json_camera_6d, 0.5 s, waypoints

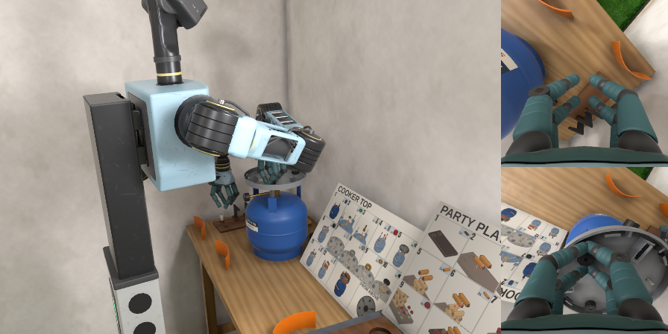R 72 44 1386, 5 95 31, -71 -18 68, 0, tips 19 -1 127, 19 6 133, -19 7 133, -19 0 128. L -96 136 1606, 5 95 31, -86 -11 50, 12, tips 18 14 131, 19 -14 131, -19 -14 131, -19 14 131. Base. Camera 1466, -5 -95 -31
{"right": {"position": [0.072, 0.044, 1.386], "rotation": [-0.700, 0.255, -0.667, -0.712, -0.179, 0.679], "gripper": 0.000, "thumb": [0.019, -0.001, 0.127], "index": [0.019, 0.006, 0.133], "middle": [-0.019, 0.007, 0.133], "ring": [-0.019, 0.000, 0.128]}, "left": {"position": [-0.096, 0.136, 1.606], "rotation": [-0.507, 0.288, -0.812, -0.860, -0.114, 0.497], "gripper": 0.012, "thumb": [0.018, 0.014, 0.131], "index": [0.019, -0.014, 0.131], "middle": [-0.019, -0.014, 0.131], "ring": [-0.019, 0.014, 0.131]}, "base": [0.000, 0.000, 0.000]}

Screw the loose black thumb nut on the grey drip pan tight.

{"right": {"position": [0.070, 0.036, 1.386], "rotation": [-0.678, 0.264, -0.686, -0.733, -0.176, 0.657], "gripper": 0.000, "thumb": [0.018, -0.014, 0.131], "index": [0.019, 0.012, 0.131], "middle": [-0.019, 0.012, 0.131], "ring": [-0.019, -0.012, 0.131]}, "left": {"position": [-0.096, 0.136, 1.606], "rotation": [-0.507, 0.288, -0.812, -0.860, -0.114, 0.497], "gripper": 0.012, "thumb": [0.018, 0.014, 0.131], "index": [0.019, -0.014, 0.131], "middle": [-0.019, -0.014, 0.131], "ring": [-0.019, 0.014, 0.131]}, "base": [0.000, 0.000, 0.000]}
